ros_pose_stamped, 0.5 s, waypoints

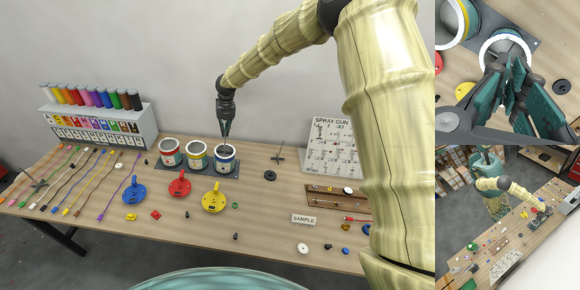R 839 -39 248, -1 0 -100, 9 -100 0, 7. Base. Camera 133 -1 817, 73 0 -68, -1 -100 0
pose: {position: {x: 0.8389, y: -0.0391, z: 0.2478}, orientation: {x: -0.999, y: -0.047, z: 0.005, w: 0.001}}
gripper: {position: 0.0068}
base: {forward: 0.0000, left: 0.0000, turn_left: 0.000}

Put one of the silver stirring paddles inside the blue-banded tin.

pose: {position: {x: 0.8333, y: -0.0402, z: 0.1686}, orientation: {x: -0.999, y: -0.047, z: 0.003, w: 0.001}}
gripper: {position: 0.0000}
